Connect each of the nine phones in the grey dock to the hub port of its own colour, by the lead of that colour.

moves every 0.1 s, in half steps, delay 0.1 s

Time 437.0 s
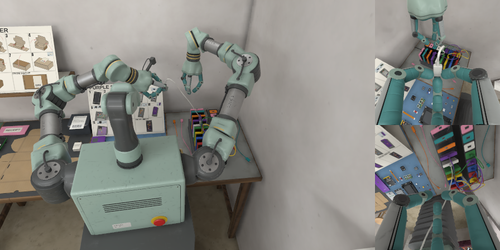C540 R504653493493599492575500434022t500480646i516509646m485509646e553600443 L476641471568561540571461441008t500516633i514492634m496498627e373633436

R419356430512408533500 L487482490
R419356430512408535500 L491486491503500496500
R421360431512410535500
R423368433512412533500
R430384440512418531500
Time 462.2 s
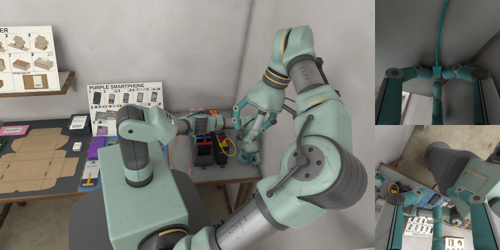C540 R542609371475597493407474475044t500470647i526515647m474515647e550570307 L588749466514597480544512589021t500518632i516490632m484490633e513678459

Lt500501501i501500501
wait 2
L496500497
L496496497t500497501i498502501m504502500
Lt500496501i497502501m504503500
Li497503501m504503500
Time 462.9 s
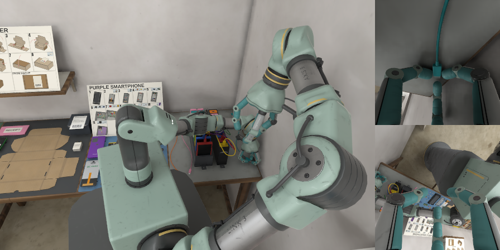C540 R543609371475597493407474475044t500470647i526515647m474515647e550571307 L588749466514597480544512589019t500517632i515491632m485491633e513678459

Lt500501500i501500500m504503500
L498498496t500499499i498502498m502501498
Lt500497498i496503497m503502497
hold
Lm502501498
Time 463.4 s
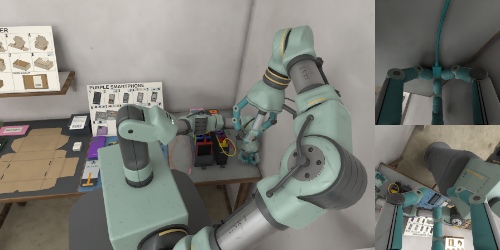C540 R542609371475597493407474475044t500470647i526515647m474515647e550570307 L588749466514597480544512589013t500516632i514491632m490494631e512678459

Li496504497
Lm501500500
hold
hold
L498494496i497505498
L497488494
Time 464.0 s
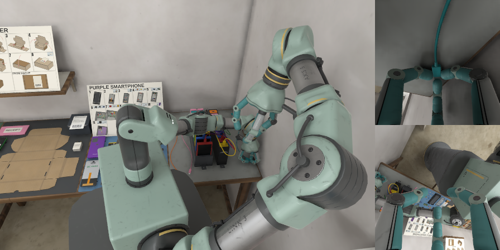C540 R542609371475597493407474475044t500470647i526515647m474515647e550570307 L588749466514597480544512589012t500516632i513490632m491495630e512678459

L497474488
L498458482
L498438472500502500500
L496418466502506500500
L493392473504516501500
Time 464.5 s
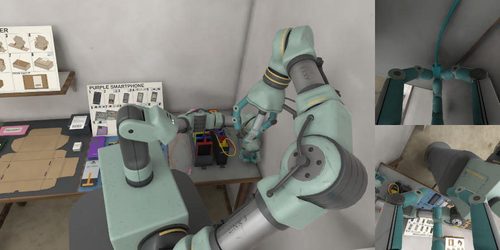C540 R543609371475597493407474475044t500470647i526515647m474515647e550570307 L588743463514597480544512589012t500516633i514491633m491495630e511676462

L485368490506526503500
L481348508508536503500
L476336521509544505500
L475330527511546505500
L473326530511548505500
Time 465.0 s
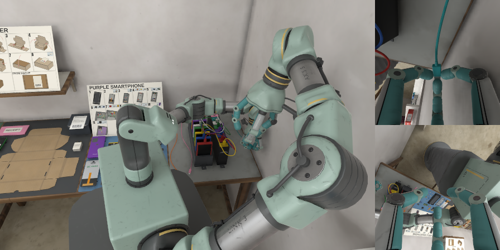C540 R543609371475597493407474475044t500470647i526515647m474515647e550570307 L585718464509598483561509579012t500516633i514491633m491495630e509663468

L473326530513548504500
L473326530513548504500
L477326525519546504500e511380489
L482324520526544501500e510382483
L487322512538542499500e505380475
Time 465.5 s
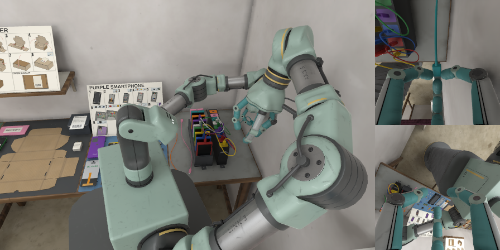C540 R543609371475597493407474475044t500470647i526515647m474515647e550570307 L581685470502600490582504557012t500516633i514491633m491495630e510639470

L491322505548540496500
L492322501554538493500
L494322499556536493500
L492324497555536491500
L489326495553536489500
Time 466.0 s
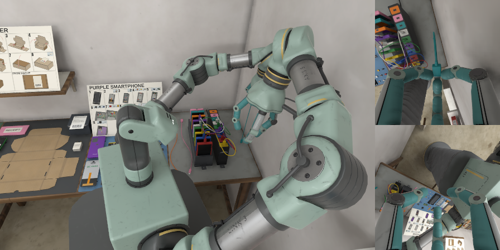C540 R543609371475597493407474475044t500470647i526515647m474515647e550571307 L580651473507598521594487532012t500516633i513491633m491495630e508615466

L480326488549536486500
L471328481544538484500
L463330474538540483500
L456330469534542482500
L454332468532542480500e436438488
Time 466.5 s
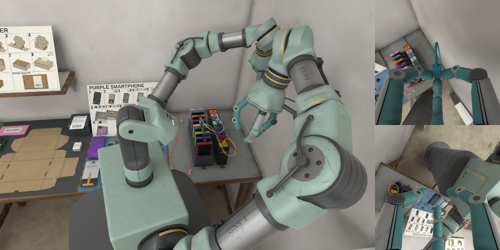C540 R543609371475597493407474475044t500470647i526515647m474515647e550571307 L576618471524586545596472501012t500516633i513491633m491495630e500595461

L453332466532542480500i498506497
L453334466532542480500
L456340467530542480500
L462362471526536483500
L469390476520528485500
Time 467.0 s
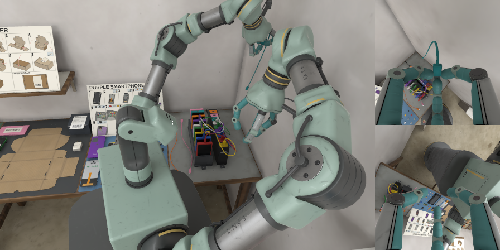C540 R542609371475597493407474475044t500470647i526515647m474515647e550571307 L568586465548571551587463468012t500516633i514492633m491495630e486583458

L480428484513518492500
L489460489507510495500
hold
hold
hold
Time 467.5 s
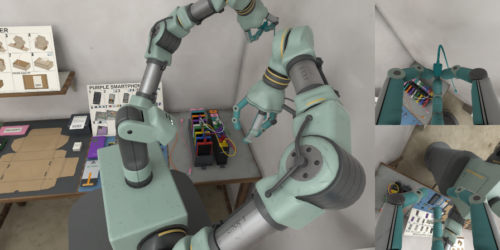C540 R543609371475597493407474475044t500470647i526515647m474515647e550571307 L566575463557564551582462457012t500516633i515492633m491495630e481579456

hold
hold
hold
hold
hold
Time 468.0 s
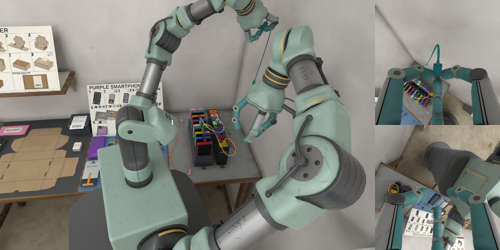C540 R542609371475597493407474475044t500470647i526515647m474515647e550571307 L565575463557564551581462457012t500516633i515492633m491495630e481579456

hold
hold
hold
hold
Li496504497
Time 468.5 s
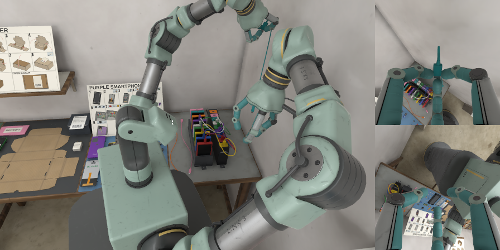C540 R543609371475597493407474475044t500470647i526515647m474515647e550571307 L566575463557564551582462457012t500516633i515492633m491495630e481579456

B500500503
B500501510
B501501520
B501502529
B501503538
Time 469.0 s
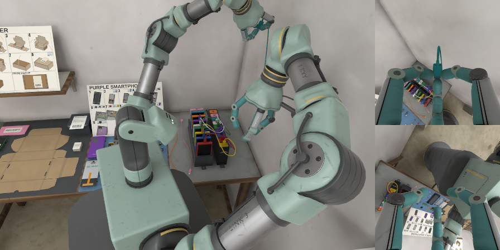C540 R542609374476597492407474472044t500470647i526515647m474515647e551571310 L561575467555564553583462460012t500516633i514491633m491495630e478579457

B501504547
B501504556
B501504563
B501505569
B502505574
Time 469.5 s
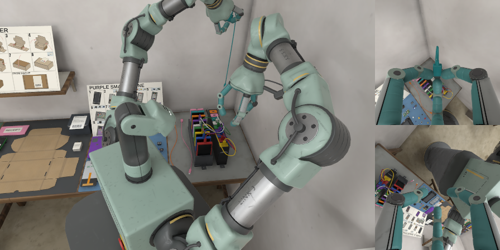C540 R534609390478597488414474455044t500470647i526515647m474515647e555571327 L536575485544564562589462476012t500516633i514491633m491495630e457579459

B502506579
B502506583
B502506585
B502506586
B502506587
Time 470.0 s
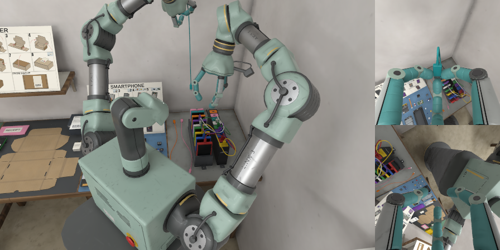C540 R517609410482597482431474432044t500470647i526515647m474515647e555571355 L491575502525564572592462502012t500516633i514491633m491495630e424579455

B501506586
B501506583
B502506580
B502506576
B502505571
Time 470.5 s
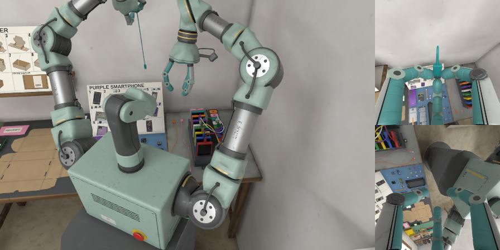C540 R494608424488597477454475415044t500470647i526515647m474515647e547571384 L442575504502564577587462530012t500516633i514491633m491495630e392579440

B501505564
B501504557
B501503549
B501502541
B501502532
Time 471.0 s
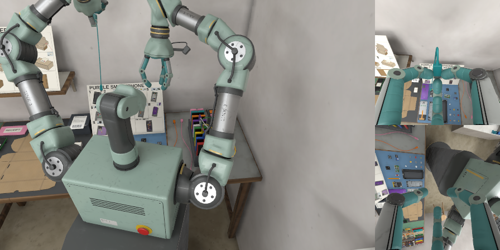C540 R476609431493597475473474407044t500470647i526515647m474515647e535571403 L409575498487564575579462547012t500516633i514491633m491495630e372579423

B501502522
B500501512
hold
hold
hold
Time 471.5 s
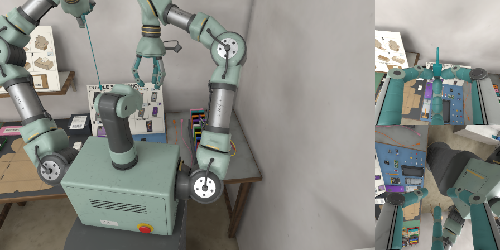C540 R471609432495597475478474406044t500470647i526515647m474515647e531571408 L400575495482564574577462552012t500516633i514491633m491495630e367579417

R513508504498506502500 L519500490498504500500
R526522515498514502500 L536508483496510500500
R551546536495526505500 L573518471492520501500
R575568553493538505500 L608526458488528503500
R597584566489548507500 L636530447484534504500
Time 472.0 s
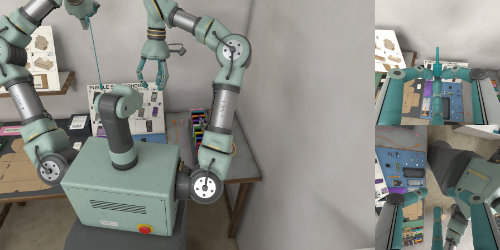C540 R475613435491596474471473408044t500470647i526515647m474515647e534573410 L406577493486566574580463548012t500516633i514491633m491495630e367579418

R608594573487554510500 L652534441482538504500
R610598577487558510500 L657536436482540502500
R608600577487558510500 L657538436482542502500
R606600577489558509500 L655538434482542502500e572504541
R606600575489558509500 L653538436482542502500
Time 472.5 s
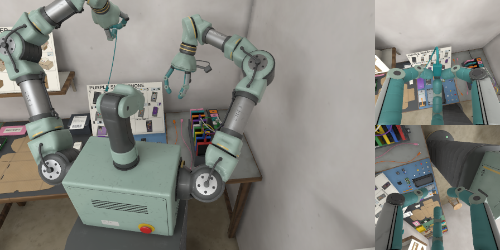C540 R494631450475593472443463427044t500470647i526515647m474515647e554587415 L436584482503574567590470530012t500516633i514491633m491495630e376577422

R608602577489558509500 L653540436482542502500
R608600577489558507500 L655540438482542502500
R604600576489556507500 L655538438482542502500
R594596573489554507500 L654538438482542502500
R560584563491544507500 L646536439482540502500
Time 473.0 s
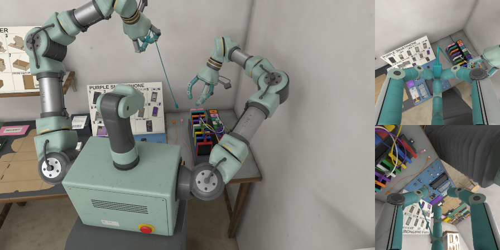C540 R514650465460589477423454457044t500470647i526515647m474515647e570603416 L466592471518581555596474507012t500516633i514491633m491495630e393577429

R523568554493534505500 L632534445484536502500
R477550541 L599526457488528501500e583518522
R446538533 L565516470492520501500
R429530525 L530506482
R430524519 L511502491
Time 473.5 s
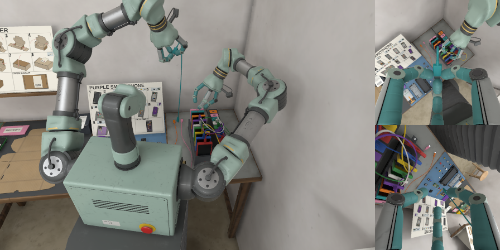C540 R516663475454586481418450473044t500470647i526515647m474515647e571612420 L489598462526586543596476490012t500516633i514491633m491495630e410579433

R445516513
R467508506 L500498496500500498500
R482502502
hold
R496498499
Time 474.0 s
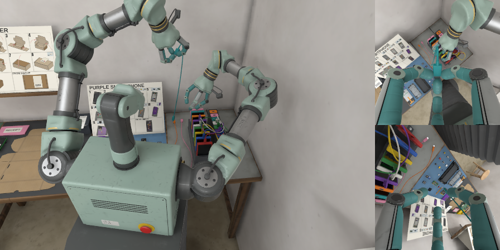C540 R508666478454587481417450473044t500470647i526515647m474515647e566614425 L490598461528586542596475489012t500516633i514491633m491495630e412580433

hold
hold
hold
hold
R494496497 L494498499
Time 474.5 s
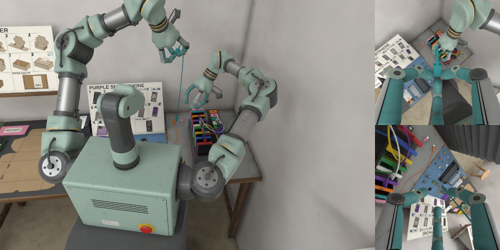C540 R508666478454587481418450473044t500470647i526515647m474515647e566614425 L490598461528586542596475489012t500516633i514491633m491495630e412580433

R492496497 L492498499
hold
L492498497
L494498497
hold
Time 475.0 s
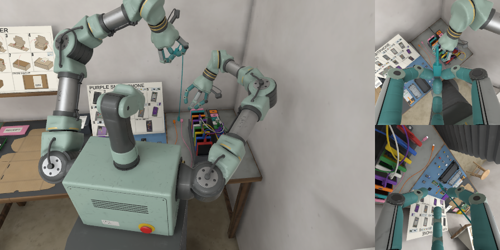C540 R507666478454587481418450473044t500470647i526515647m474515647e566614426 L489598462528586542596475489012t500516633i514491633m491495630e411580433

hold
hold
hold
hold
hold
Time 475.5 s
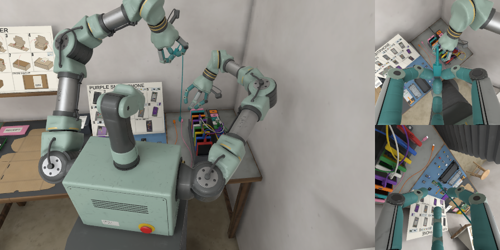C540 R507666478454587481418450473044t500470647i526515647m474515647e566614426 L489599461528586542596475489012t500516633i514491633m491495630e411580434

hold
hold
hold
hold
hold
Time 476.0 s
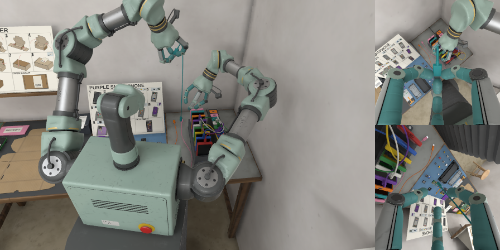C540 R507666478454587481418450473044t500470647i526515647m474515647e566614426 L489599462528586542596475489012t500516633i514491633m491495630e411580434

hold
hold
hold
hold
hold
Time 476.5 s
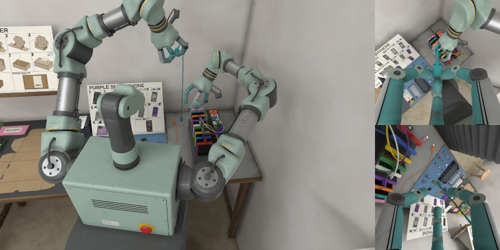C540 R507666478454587481418450473044t500470647i526515647m474515647e566614426 L489599462528586542596475489012t500516633i514491633m491495630e411580434

hold
hold
hold
hold
hold
R494498499500492500500t500501500i499499500m501500500
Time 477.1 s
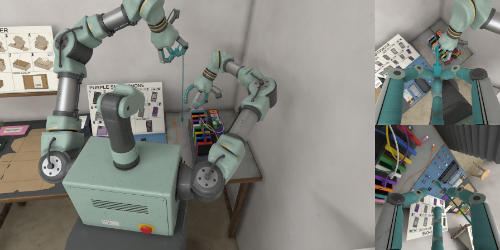C540 R507666478454587481418450473044t500470647i526515647m474515647e566614426 L489599462528586542596475489012t500516633i514491633m491495630e411580434

R490500499500482500500t500505498i495497498m505497498
R480504501500464500500t500503500i498498500m502498500
R472506502500446500500t500503499i497498499m503498499
R466508502500432500500t500499501i501500501m500500501
R464508503500426500500
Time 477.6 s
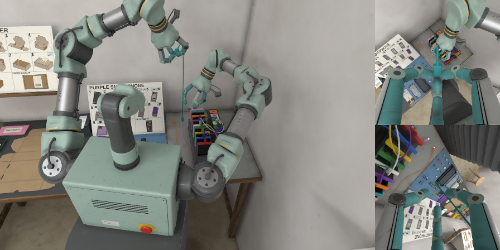C540 R505666478457587475422450461037t500474646i523513646m477513646e561614429 L489598461528586542596475489012t500516633i514491633m491495630e411580434

R464506503502430500500
R470504500502438500500
R478502499502456500500
R487502496500472500500
R493500495500486500500
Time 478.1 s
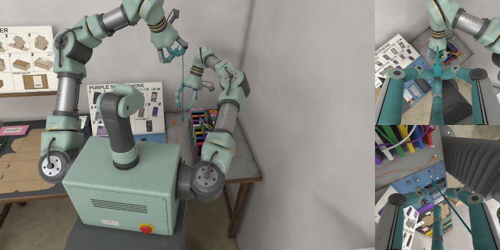C540 R500668479472587459446450432038t500473647i524513647m477513647e543614437 L489599462528586542596475489012t500516633i514491633m491495630e411580433

hold
hold
hold
hold
hold
hold
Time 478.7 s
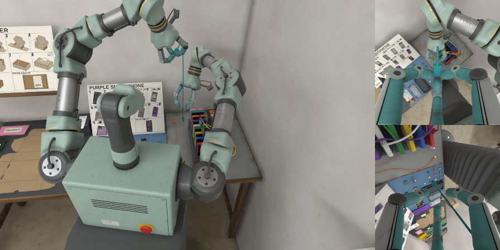C540 R499668479474587457450450429038t500473647i524513647m477513647e540614438 L489598462528586542596475489012t500516633i514491633m491495630e411580433

R499498494
hold
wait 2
R497508490t500505500i495498500m504498500
R494520485
R491538477t500506500i495498500m504498500
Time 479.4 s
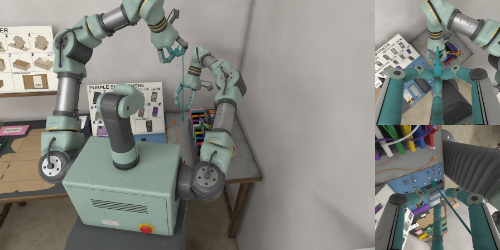C540 R499669479474587457450450429034t500475647i522513647m478513647e541614438 L489598462528586542596475489012t500516633i514491633m491495630e411580433

R490550471t500505500i495497500m504497500
R490548471t500502500i498499500m502499500
R491540475t500504498i495497498m505497498
Rt500502500i498499500m502499500
R495510489t500503499i496498499m503498499
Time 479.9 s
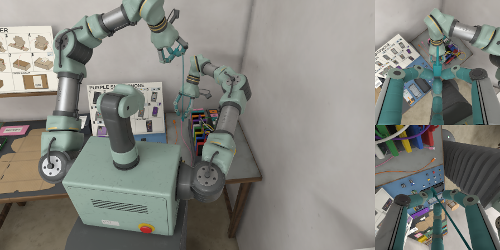C540 R498677474474587457450450429021t500482646i516509646m484509646e546618437 L489599462528586542596475489012t500516633i514491633m491495630e411580434

Rt500505498i494496497m506497497
Rt500502500i498499500m502499500
Rt500502501i498498501m502499501
Rt500501502
Rt500503501i498498501m502499501
Rt500504500i496498500m503498500
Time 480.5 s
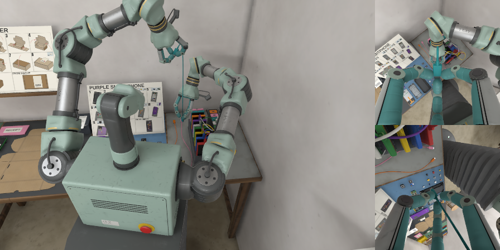C540 R497678474474587457450450429013t500486646i512507646m487507646e547619437 L489598462528586542596475489012t500516633i514491633m491495630e411580434

Rt500505500i496498500m504498500
Rt500505500i495498500m504498500
Rt500505500i496498500m504498500
Rt500505500i495497500m504497500
Rt500500499i494497500m505497500
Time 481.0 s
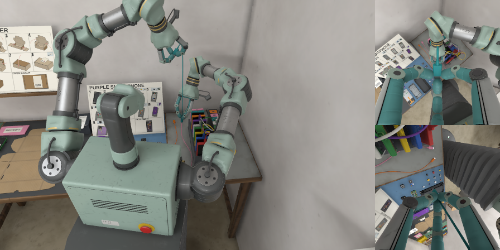C540 R497678474474587457450450429003t500492647i508505647m491506647e547619437 L489598462528586542596475489012t500516633i514491633m491495630e411580433

Rt500499499i494496499m506497499
Ri493496498m507496498
Rm509496498
Rt500504499i492497496m508497496
Rt500508497i487494493m512495493
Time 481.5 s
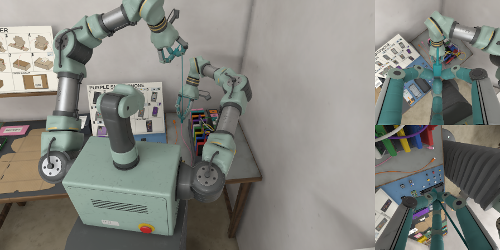C540 R497678474474587457450450429001t500490647i506502649m492503649e547619437 L489599462528586542596475489012t500516633i514491633m491495630e411580434

Rt500512494i483492489m516493489
Rt500510495m516493490
Rt500507497i487494493m512495493
hold
hold
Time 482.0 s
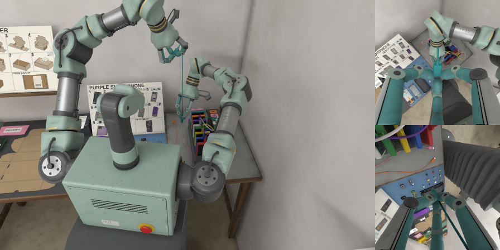C540 R497678474474587457450450429000t500492647i506501648m493503648e547619437 L489599462528586542596475489012t500516633i514491633m491495630e411580434

Rt500507496i487494492m513494493
Ri486494492 B500500501
Ri486493492m513494492 B500499505
Rt500508496 B501498516
Rm514494492 B502496531
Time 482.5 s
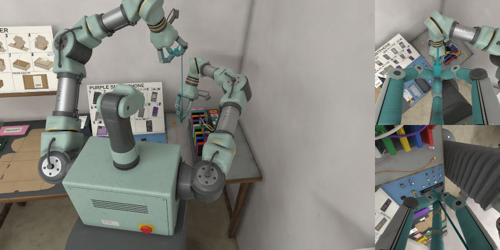C540 R496678474474587457451450428000t500492647i505502649m493503648e547619438 L488599462527586542596475490012t500516633i514491633m491495630e411580433

Ri485493491 B503495547
Rm514493492 B503493559
B504492568
R498498496t500509496 B504491574
Rm515493491 B505491577
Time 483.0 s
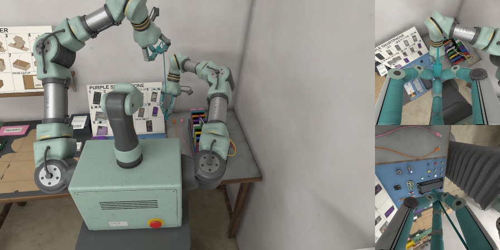C540 R476678480483587453466450420000t500492647i505502649m493503648e534619452 L470599466519586547596475508012t500516633i514491633m491495630e400580425

Li496503497 B505490577
Rt500509495i484492490 B504491573
B504492567
Lt500496497i495505496 B503493557
Lt500495497i494505496m501501499 B503494544
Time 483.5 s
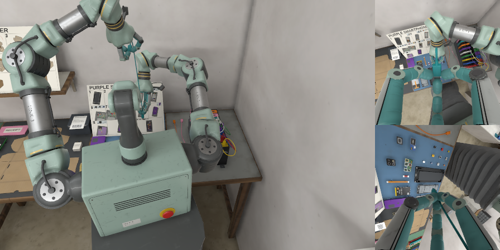C540 R447678481496587450487450414000t500493647i505502649m493503648e509619469 L445599467506586550591475533012t500516633i514491633m491495630e388580408

Li494506496m502501499 B501497530
B501499515
Lt500496497i497506496m500500501
Lt500497498i498506497m498499501
hold
